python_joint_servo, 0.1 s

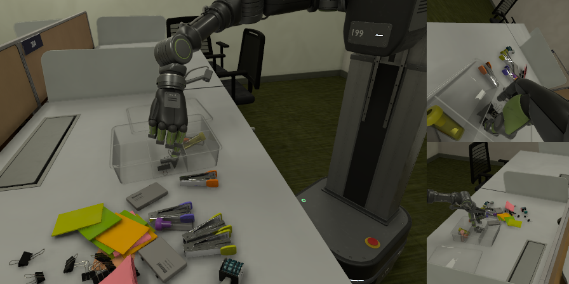R joints 87 33 73 52 -60 -45 -59, 644 -137 50, 15 -18 -97, 47 88 -9, 30, tips 16 19 114, 17 81 113, 7 50 70, -12 46 63, -26 44 58. Torso joints 653. Camera 912 377 381, -52 -70 -49, -79 61 -3
arm.servo_j([1.525, 0.577, 1.271, 0.909, -1.047, -0.779, -1.029])
arm.gripper.move(0.030)
arm.move_thumb(0.016, 0.019, 0.114)
arm.move_index(0.017, 0.081, 0.113)
arm.move_middle(0.007, 0.050, 0.070)
arm.move_ring(-0.012, 0.046, 0.063)
arm.move_little(-0.026, 0.044, 0.058)
torso.move(0.653)

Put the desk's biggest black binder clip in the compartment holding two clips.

arm.servo_j([1.570, 0.633, 1.330, 0.987, -1.110, -0.844, -0.965])
arm.gripper.move(0.034)
arm.move_thumb(0.016, 0.014, 0.114)
arm.move_index(0.016, 0.085, 0.113)
arm.move_middle(0.007, 0.050, 0.071)
torso.move(0.654)
